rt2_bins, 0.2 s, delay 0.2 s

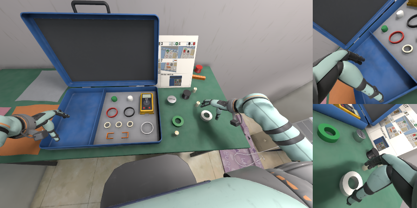R 347 -362 839, 0 0 -100, 90 44 0, 81, tips 12 -9 104, 18 88 105, 3 88 105. L 360 308 919, -10 0 -99, -99 1 10, 81, tips 13 10 103, 18 -89 104, 3 -89 105. Base. Head -12 49. Camera 147 -16 1326, 52 -13 -84, -20 -98 3

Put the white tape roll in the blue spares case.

0 129 127 120 128 128 128 0 128 128 128 128 128 128 128 128 128 128 128 128 128 128 128 0 128 128 128 128 128 128 128 128 128 128 128 128 128 128
